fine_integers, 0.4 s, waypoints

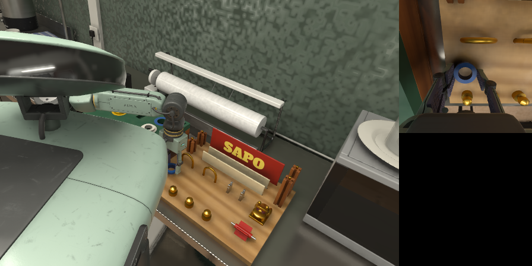R 520 -124 48, 0 0 -100, -47 -88 1, 48. Base. Camera -147 -266 704, 80 7 -59, 16 -98 11
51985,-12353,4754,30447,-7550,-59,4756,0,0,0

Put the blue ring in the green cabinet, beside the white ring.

53333,-11748,9016,30448,-7549,-59,3826,-1,0,0
